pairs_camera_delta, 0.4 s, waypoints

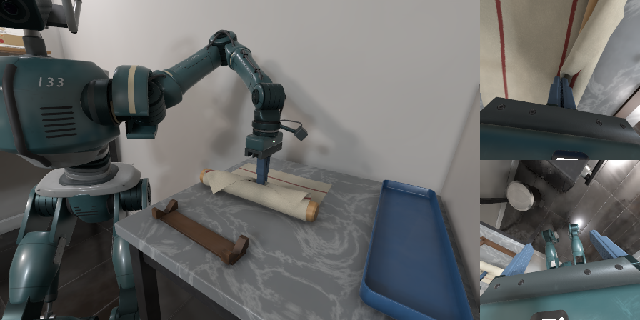R -444 -73 179, -3 94 33, -98 4 -20, 110. L 58 50 602, -4 94 33, -56 26 -79, 2. Base. Camera 294, 3 -94 -33

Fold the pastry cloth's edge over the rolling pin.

R: position x=+0 y=+0 z=+0 | L: position x=+13 y=+11 z=+25 rotation rx=+0.2 ry=-0.1 rz=-0.1 grip=-2 | base forward=+0 left=+0 turn_left=+0.0
